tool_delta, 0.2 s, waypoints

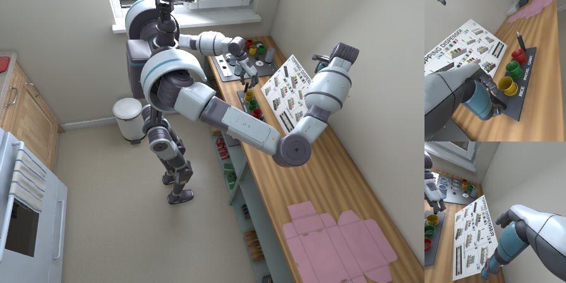R 576 783 927, 1 100 0, 34 0 94, 119, tips 21 -14 152, 30 130 154, 6 130 155. L 300 1076 1193, 4 100 -1, -85 4 53, 28, tips 21 -34 153, 30 -82 154, 5 -83 154. Base. Camera 2012, 6 83 56, 100 -7 0

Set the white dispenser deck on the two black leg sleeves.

R500500500t500500500i500500500 L500500494500500500499t500500500i500499500m500501500 B500500500
